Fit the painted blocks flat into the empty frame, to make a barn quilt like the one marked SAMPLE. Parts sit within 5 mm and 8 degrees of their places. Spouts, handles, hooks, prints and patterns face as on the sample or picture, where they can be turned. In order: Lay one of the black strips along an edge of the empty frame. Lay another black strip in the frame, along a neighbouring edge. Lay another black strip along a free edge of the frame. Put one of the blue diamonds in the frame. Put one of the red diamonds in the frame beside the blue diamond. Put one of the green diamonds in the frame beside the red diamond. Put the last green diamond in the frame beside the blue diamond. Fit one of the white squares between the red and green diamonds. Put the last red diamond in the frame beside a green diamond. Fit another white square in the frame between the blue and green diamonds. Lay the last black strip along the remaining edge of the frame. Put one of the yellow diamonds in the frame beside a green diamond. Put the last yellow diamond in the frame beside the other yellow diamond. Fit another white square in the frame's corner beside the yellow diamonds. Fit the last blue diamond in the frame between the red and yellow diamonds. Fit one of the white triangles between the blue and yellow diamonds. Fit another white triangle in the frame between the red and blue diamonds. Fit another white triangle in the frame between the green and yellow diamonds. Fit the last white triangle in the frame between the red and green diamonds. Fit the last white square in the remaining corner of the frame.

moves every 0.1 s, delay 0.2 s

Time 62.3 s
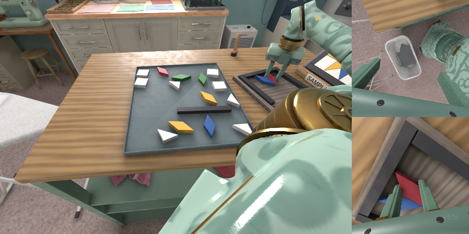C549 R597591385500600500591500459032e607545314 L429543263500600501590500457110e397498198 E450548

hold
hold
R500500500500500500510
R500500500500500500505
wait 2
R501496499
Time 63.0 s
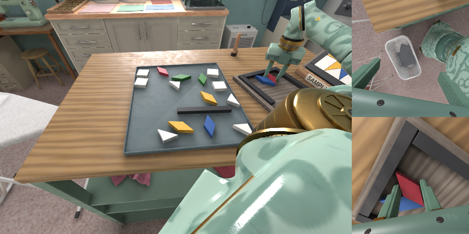C549 R597591385500600500591500459037e607545314 L429543263500600501590500457110e397498198 E450548

R501487499
R498480500
R490479500
R478482500500500500510
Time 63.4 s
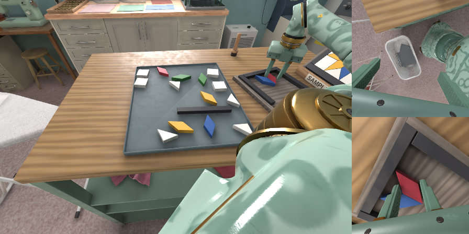C549 R598589385500600500591500459037e607544313 L429543263500600501590500457110e397498198 E450548

R463487500
R451492500500499500500e492502513
R445497500e489504517
R442499500e486504520
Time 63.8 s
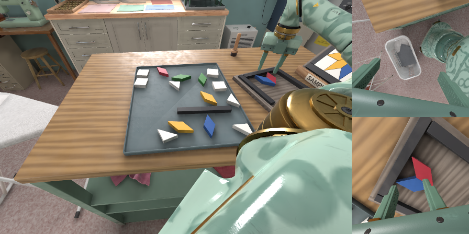C549 R586582385500600500591500459047e605541316 L429543263500600501590500457110e397498198 E450548

R441500500
R441500500
R441499500500499501500
R442501500
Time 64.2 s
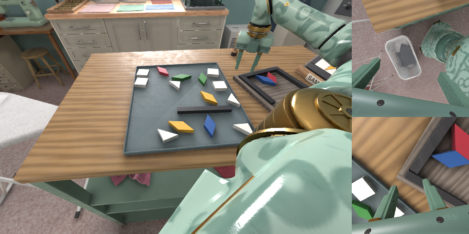C549 R566581385501600500591499460047e600542323 L429543262500600501590500457110e397498198 E450548

R442503500
R446505500
R454505500
R467505500
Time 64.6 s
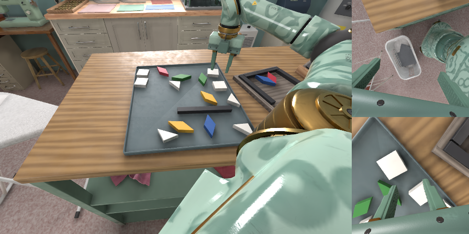C549 R541582385500600500592500460047e590541334 L429543262500600501590500457110e397498198 E450548

R481504500
R491503500
hold
hold
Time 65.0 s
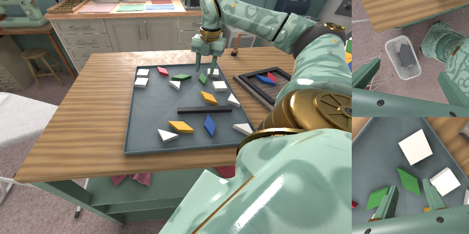C549 R526584385500600500592500460047e582540340 L429543262500600501590500457110e398498198 E450548

hold
R501503500501499500500
R501506500
R501510500500499500500
R501512500
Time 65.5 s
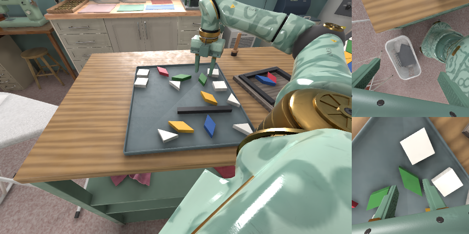C549 R526585385500600501592500461047e582540340 L429543262500600501590500457110e397498198 E450548

R501512500
R501510499
R501508499
R500505499
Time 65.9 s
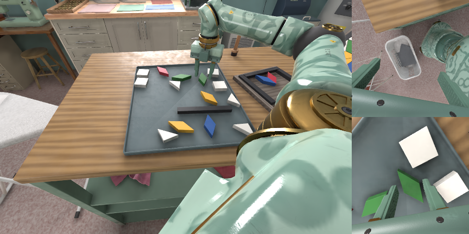C549 R526590385500600500592500462047e582540340 L429543262500600501590500457110e397498198 E450548

R500502500
hold
hold
R500499500500500500460
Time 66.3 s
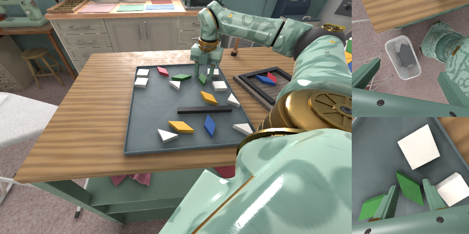C549 R526592385500600500592500462047e583541340 L429543262500600501590500457110e397498198 E450548

R500499500500500500460
R500500499500500500460
R500500499500500500490
R500500499500500500490
R500500500500500500490
